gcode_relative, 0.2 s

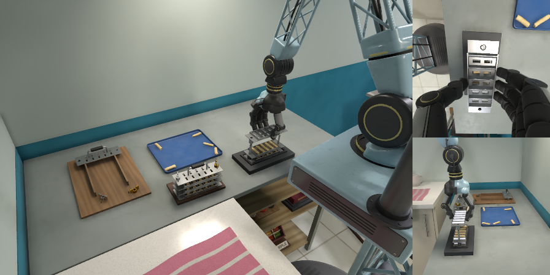R 496 -39 967, 2 0 -100, 99 -10 2, 55, tips 0 -40 176, 30 38 178, 0 39 178, -30 39 178. Base. Camera -162 745 1590, 67 -49 -56, -58 -82 1

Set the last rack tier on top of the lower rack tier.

G91 G1 X-0.3 Y-0.4 Z-2.0 A0.0 B0.0 C0.0 S40.2
